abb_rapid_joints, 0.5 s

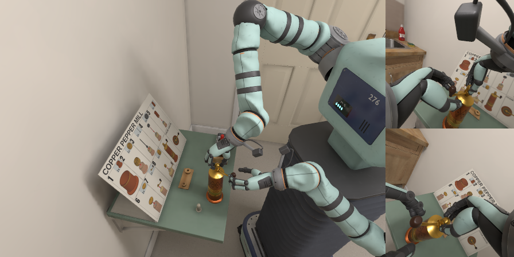R joints 115 29 -123 112 74 -63 145, 444 -42 1057, 0 0 -100, 100 -8 0, 17, tips 12 25 105, 19 54 106, 5 54 106. L joints 5 15 -41 128 1 -70 123, 396 10 1061, 44 -77 -47, -87 -50 0, 32, tips 13 -17 105, 20 -62 105, 5 -62 105. Torso joints 389. Base. Camera 595 397 1686, -12 -70 -70, -98 20 -3
T_ROB_R: MoveAbsJ [114.9,28.8,-123.4,112.0,73.6,-62.7,145.0], vmax, fine, tool0;
T_ROB_R: g_MoveTo 16.6;
T_ROB_R: Set_thumb [12.1,24.8,104.9];
T_ROB_R: Set_index [19.3,54.1,105.8];
T_ROB_R: Set_middle [4.8,53.9,105.9];
T_ROB_L: MoveAbsJ [4.5,14.6,-41.0,127.7,1.3,-69.9,122.6], vmax, fine, tool0;
T_ROB_L: g_MoveTo 32.5;
T_ROB_L: Set_thumb [12.7,-16.8,104.6];
T_ROB_L: Set_index [20.2,-61.7,105.3];
T_ROB_L: Set_middle [5.2,-62.1,105.3];
Set_torso [388.8];
Set_base [0.0,0.0,0.0];

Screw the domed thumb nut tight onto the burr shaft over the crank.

T_ROB_R: MoveAbsJ [113.0,39.6,-130.2,108.2,38.6,-11.2,89.0], vmax, fine, tool0;
T_ROB_R: g_MoveTo 26.8;
T_ROB_R: Set_thumb [12.1,19.3,104.9];
T_ROB_R: Set_index [19.4,58.7,105.8];
T_ROB_R: Set_middle [4.8,59.4,104.9];
T_ROB_L: MoveAbsJ [4.5,14.6,-40.9,127.7,1.3,-69.9,122.6], vmax, fine, tool0;
T_ROB_L: g_MoveTo 32.3;
T_ROB_L: Set_thumb [12.8,-16.9,104.6];
T_ROB_L: Set_index [20.0,-61.9,104.9];
T_ROB_L: Set_middle [5.2,-62.0,105.3];
Set_base [-0.1,0.0,0.0];
